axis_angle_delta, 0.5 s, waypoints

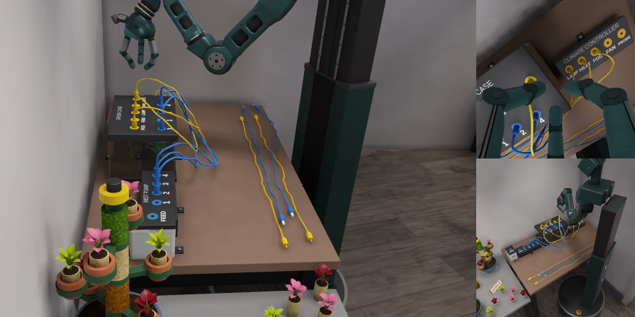R 438 -294 1035, -4 -14 -99, -99 -10 5, 32, tips 0 -23 153, 21 12 153, -22 13 152. Base. Camera 954 1228 1529, -46 -77 -45, -88 47 8

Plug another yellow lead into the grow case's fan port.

position: 0.3 14.8 2.8; rotation: -0.03 -0.51 0.86 34.6; gripper: 2.8; thumb: 0.0 0.1 0.0; index: -0.2 -0.1 0.0; middle: 0.2 -0.1 0.0
base: 0.0 0.0 0.0
